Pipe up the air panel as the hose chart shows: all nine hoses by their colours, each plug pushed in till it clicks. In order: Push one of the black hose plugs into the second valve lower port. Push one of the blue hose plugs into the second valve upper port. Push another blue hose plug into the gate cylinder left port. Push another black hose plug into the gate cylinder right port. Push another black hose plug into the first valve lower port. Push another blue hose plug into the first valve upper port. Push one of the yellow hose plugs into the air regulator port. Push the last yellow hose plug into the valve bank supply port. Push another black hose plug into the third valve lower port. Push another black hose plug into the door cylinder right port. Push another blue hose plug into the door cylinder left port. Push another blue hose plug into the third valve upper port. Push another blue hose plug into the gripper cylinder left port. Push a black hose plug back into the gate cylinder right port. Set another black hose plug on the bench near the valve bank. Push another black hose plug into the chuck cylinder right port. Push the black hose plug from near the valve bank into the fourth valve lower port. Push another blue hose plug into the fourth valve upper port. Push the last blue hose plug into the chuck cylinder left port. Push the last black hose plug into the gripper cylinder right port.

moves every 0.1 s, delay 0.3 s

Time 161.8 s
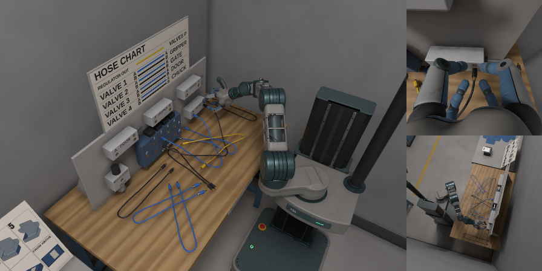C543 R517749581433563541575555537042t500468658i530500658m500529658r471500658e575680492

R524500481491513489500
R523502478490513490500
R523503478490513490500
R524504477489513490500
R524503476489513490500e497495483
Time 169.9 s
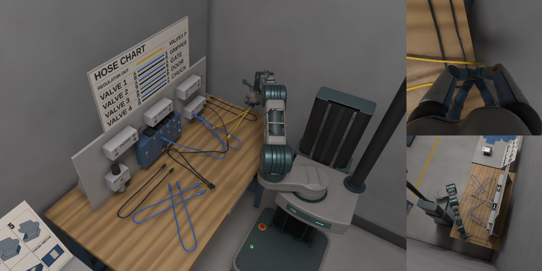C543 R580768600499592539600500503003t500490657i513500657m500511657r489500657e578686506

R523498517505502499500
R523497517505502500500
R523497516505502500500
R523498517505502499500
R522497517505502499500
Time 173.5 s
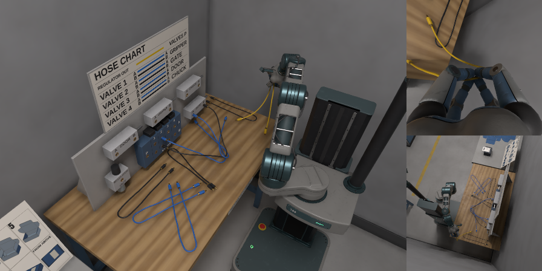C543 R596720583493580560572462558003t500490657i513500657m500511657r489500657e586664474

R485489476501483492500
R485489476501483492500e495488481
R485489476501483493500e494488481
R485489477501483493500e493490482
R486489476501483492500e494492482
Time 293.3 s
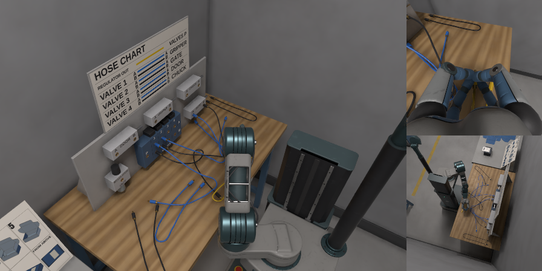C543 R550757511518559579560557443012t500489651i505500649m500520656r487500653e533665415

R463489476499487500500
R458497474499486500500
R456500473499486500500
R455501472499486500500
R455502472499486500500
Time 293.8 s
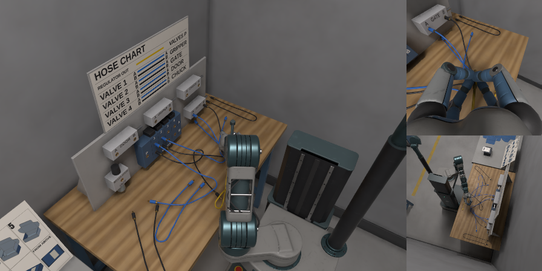C543 R532749501501560580571556457012t500489651i505500649m500520656r487500653e532658398

R455502472499486501500
R455502472499486501500
R455501472499486500500
R456501472499486500500
R456501473500486500500
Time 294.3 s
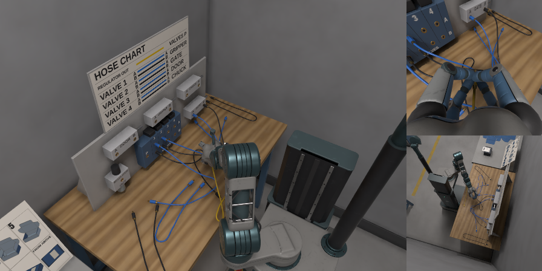C543 R508749486480561577579556476012t500489651i505500649m500520656r487500653e530656388

R456502473500486500500
R455502472499486500500
R455501472499486500500
R455501472499486500500
R455501473499487500500
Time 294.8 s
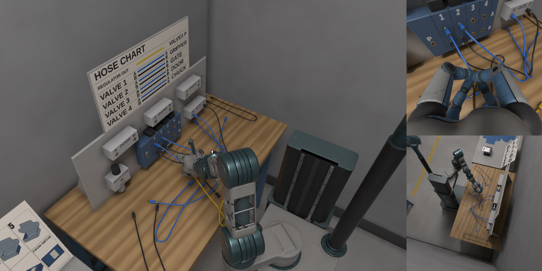C543 R483750471461562569583555497012t500489651i505500649m500520656r487500653e527656382

R455501473499487499500
R456501472500486499500
R456502472500486500500
R456502474499486500500
R456502476499486500500
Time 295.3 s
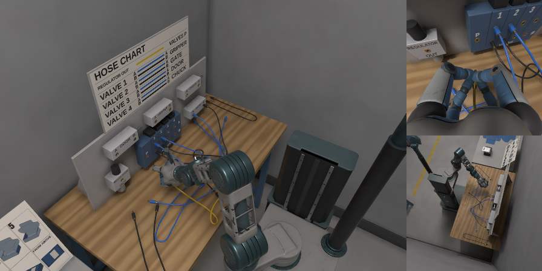C543 R458751455447563556582554517012t500489651i505500649m500520656r487500653e523657380

R458502480499487500500
R462505491499490500500
R467506502500492500500
R477506508
R486504508
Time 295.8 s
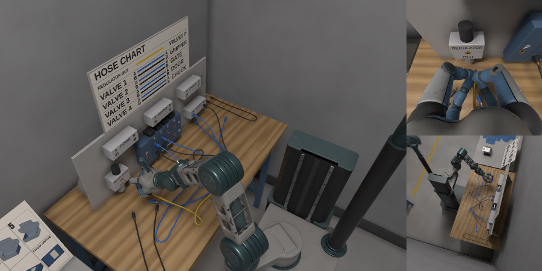C543 R433753444435564541576554536012t500489651i505500649m500520656r487500653e515661383

R493502504
hold
R500500501
hold
hold
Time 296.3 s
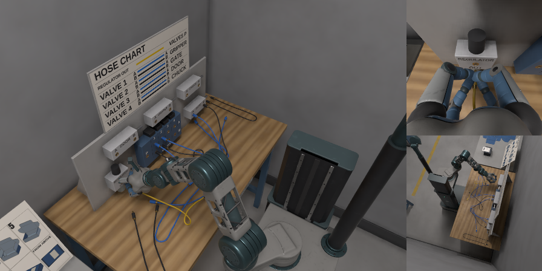C543 R427755447434564539575554538012t500489651i505500649m500520656r487500653e510664387

hold
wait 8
R499500500500499500500
R496498502499498499500
R494497504499498498500
R493497505499498499500
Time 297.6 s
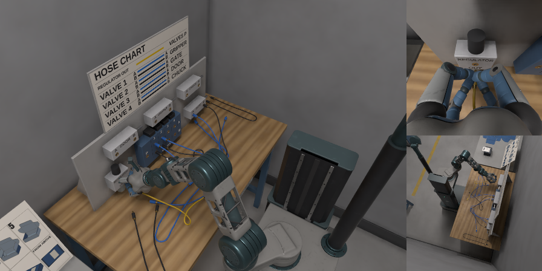C543 R427755447434564539575554538012t500489651i505500649m500520656r487500653e510664387

R494499504499498499500
R495501503
R497502501
R498502502
R498502502501500501500
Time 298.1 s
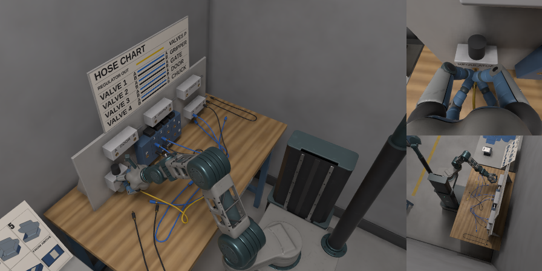C543 R424754449434566536575553540012t500489651i505500649m500520656r487500653e508665390

R498501501502500503500
R498500501503500506500
R498500502505500510500
R497499502507500513500
R495498503506500511500
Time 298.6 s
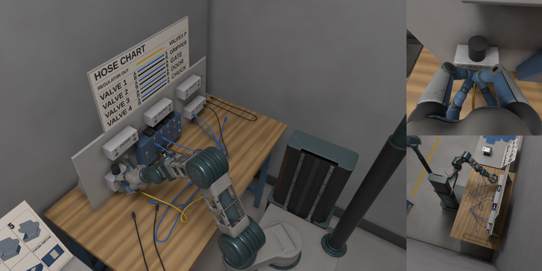C543 R423755450431562537572555541012t500489651i505500649m500520656r487500653e508665391

R492498505503500506500
R491497506502500503500
R491497506
R492499505
R495499503m500466478
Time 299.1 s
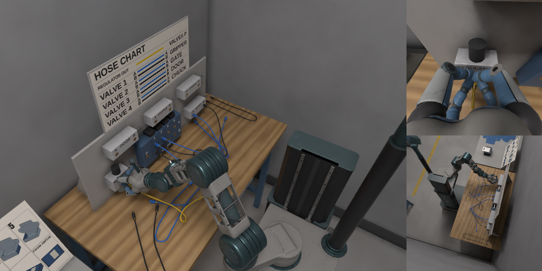C543 R423755450424551541565561545012t500489651i505500649m500520656r487500653e507668393

R496499502
R498499501
R499499501
hold
hold
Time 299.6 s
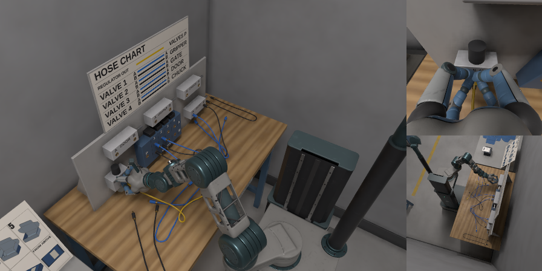C543 R422755450424550541565561546012t500489651i505500648m500520656r487500653e507668393

hold
hold
hold
hold
hold
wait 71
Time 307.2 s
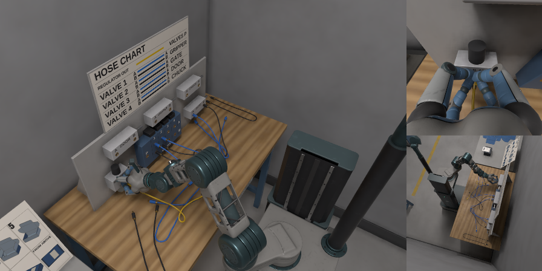C543 R422755450424549541564561546012t500488652i505500649m500520656r487500653e507668394

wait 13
R499499500t500510495i488500491m500469481r523500484
R500499500t500499500i501500500m500484491r509500494
R501499499t500488505i517500507m500502500r491500502
R502499498t500484506i523500509m500508502r485500504
R505499496t500484505m500509501r483500504
R506497496t500485505i514500505m500509502r485500504
R507494496t500489502i511500503m500504500r494500501
R509489494t500494501i509500502m500501500r500500501
R514481490t500502500i503500501m500498500r503500500
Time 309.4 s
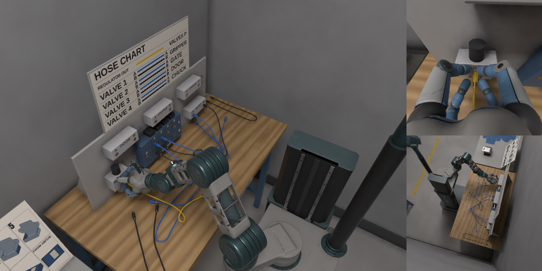C543 R424753449423549542564562546041t500470658i526500657m500530658r469500658e508667392

R518476489i499500500
R516479490t500504499i497500499m500499500
R511486493t500502499
R505494497
hold
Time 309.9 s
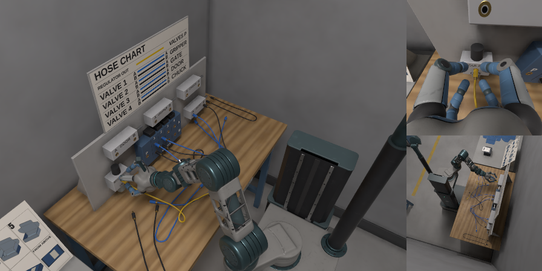C543 R432744444423549542564562546039t500471658i530500658m500529658r472500658e517660384

R500500500
hold
B501500500
B506500500
B517500500
B529500500
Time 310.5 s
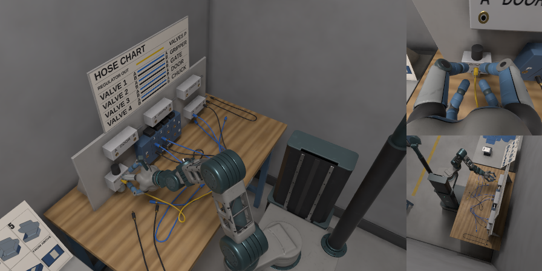C543 R433743444423549542564561546038t500471657i529500657m500529658r472500658e518659382

B539500501
B548500501
B555500500
B560500500
B563500501
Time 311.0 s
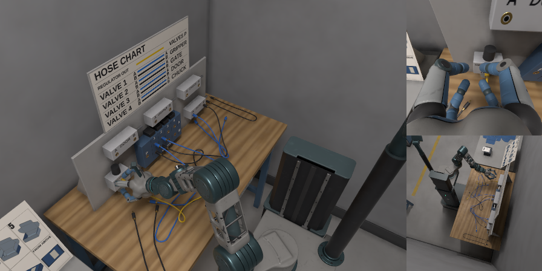C543 R423743429423549541564562546038t500471657i529500657m500529658r472500658e509659368

B564500501
B561500500
B556500500
B550500500
B542500500
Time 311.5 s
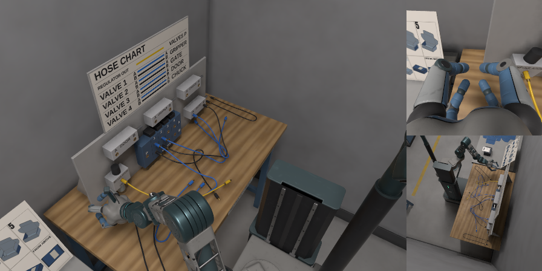C543 R406743402423549542564561546038t500471657i529500657m500529658r472500658e490659339

B531500500
B519500501
B508500500
hold
hold
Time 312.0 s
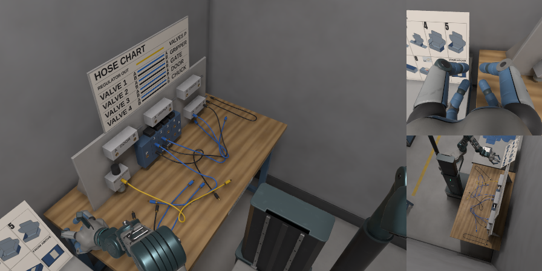C543 R393743382423549542564561546038t500471657i529500657m500529658r472500658e479659322

hold
hold
R506500505500502500500
R514501510500506500500
R525503518500510500500
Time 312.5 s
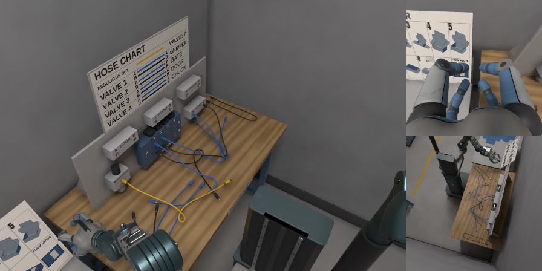C543 R393743382423549542564561546038t500471657i529500657m500529658r472500658e479659321

R533504524499513499500
R538504530499515499500
R540504531499517499500
R541504530499517499500
R541504530500517499500
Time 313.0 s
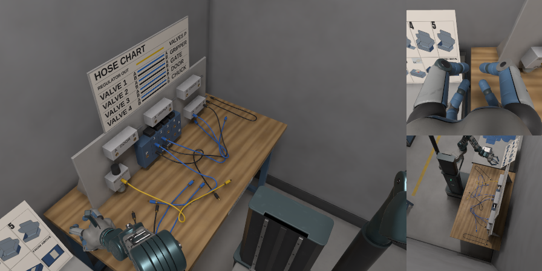C543 R408744393433550555572561533038t500471657i529500657m500529658r472500658e482658321

R542504530500516499500
R542505529499516499500
R542505529499517499500
R541504529499517499500
R541504529499516499500
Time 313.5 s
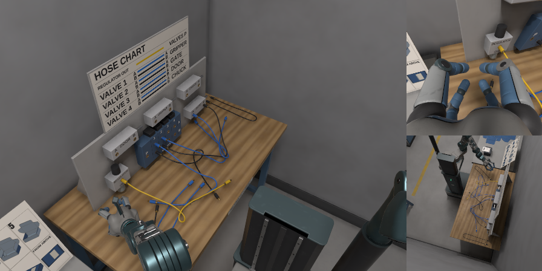C543 R431747410453551572579561509038t500471657i529500657m500529658r472500658e484658323

R542504528499516499500
R543504528499517500500
R542504528500517500500
R543505527500517499500
R543504527499516499500
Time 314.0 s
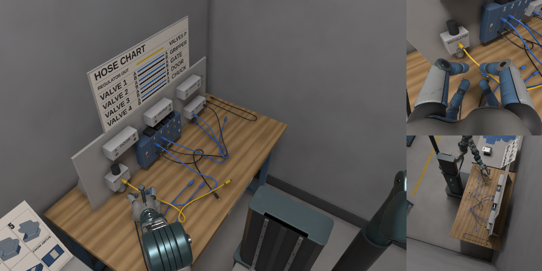C543 R452749424474553581579560486038t500471657i529500657m500529658r472500658e485659329

R543504527499517500500
R544504527499517500500
R543505526499517499500
R544505526499517499500
R545505526499517500500
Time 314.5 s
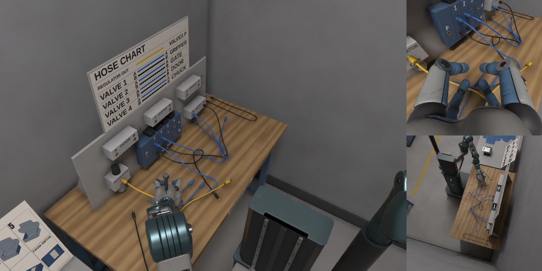C543 R478751440503555584569560459038t500471657i529500657m500529658r472500658e485662339

R545504526499518500500
R545504526499518500500
R545504526499518500500
R545504525500517500500
R544505524500517500500
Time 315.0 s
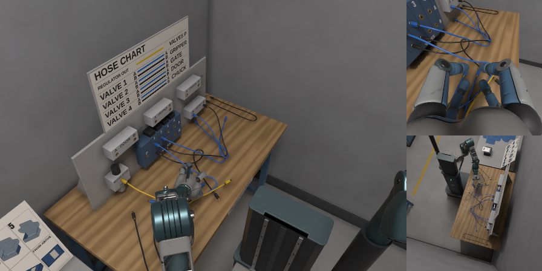C543 R503754454529557577552558438038t500471657i529500657m500529658r472500658e485667354

R542508523499517501500
R539511521499517501500
R531519516500515500500
R521526510500511500500
R512525506500506500500
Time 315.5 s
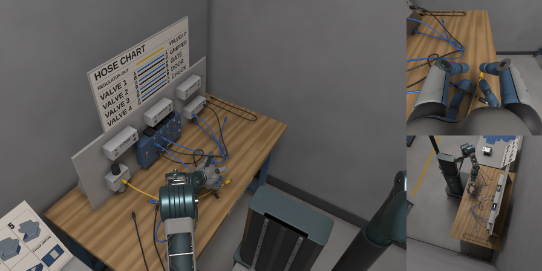C543 R525757465549559564531557424038t500471657i529500657m500529658r472500658e488676372

R507518504500503500500
R503509501
hold
hold
hold
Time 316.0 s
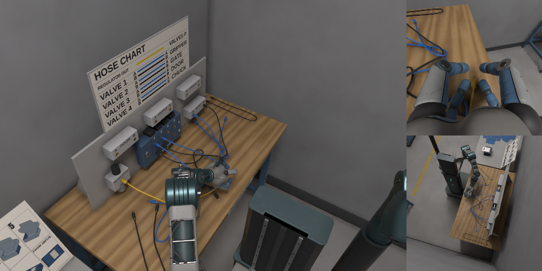C543 R535768470558559556519557420038t500471657i529500657m500529658r472500658e489685382

R499508501500502500500
R498515502500505500500e494521505
R498519502500506499500e492529502
R499519500500505499500e493530501
R499515500e496521500
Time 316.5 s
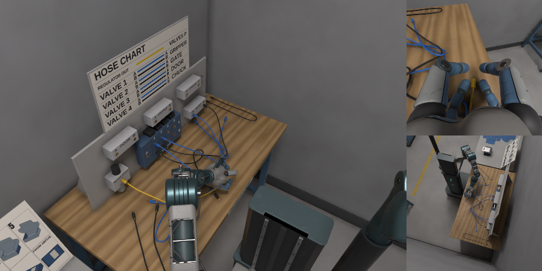C543 R534771470559559555517557420038t500471657i529500657m500529658r472500658e488689383

R500512500
R501508499
R500506499r499500500
R500507500
Re500506498
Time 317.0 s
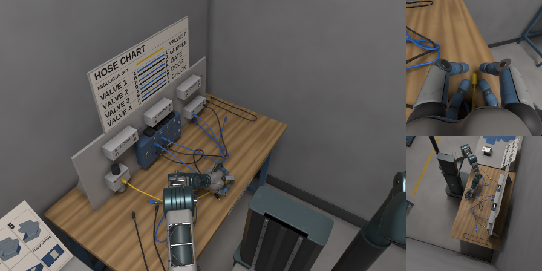C543 R534779470563558552513557419037t500471657i529500657m500528657r473500657e486698383

Rm500504501r496500501
Rt500505500i495500500m500498501r503500501
R500506500t500504499i497500499m500499500r501500500
R500507499t500508497i487500495m500489496r511500496
R501506499t500515493i476500488m500479490r521500489
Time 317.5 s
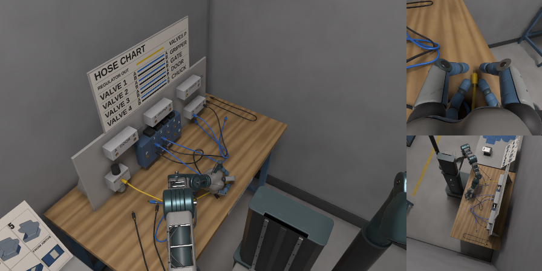C543 R534779470562558552513557419033t500472657i528500657m500525656r475500656e486700383

R502506499t500521489i467500480m500469481r531500481
Rt500517490m500469480r531500480
Rt500511494i485500490m500469480r531500480
hold
R503503499i487500492
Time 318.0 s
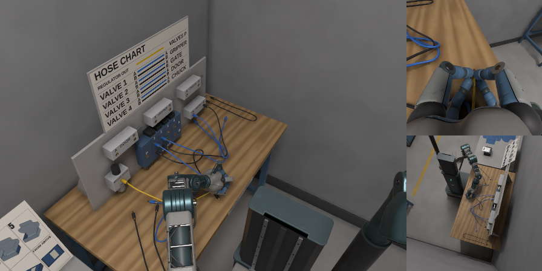C543 R533780470562559552513558419010t500488651i505500647m500518654r482500654e486700383

R503500499i486500491r531500480
R503496499t500511494m500469480
R502487499r532500480
R501479500i486500490r532500479
R500476500t500512493i485500490m500468479
R500480500500500500500
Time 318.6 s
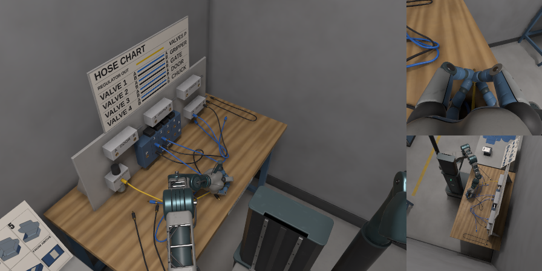C543 R534778470562559551513557419011t500488651i505500648m500518655r482500655e486699382

R500488500
R500496500
hold
hold
hold
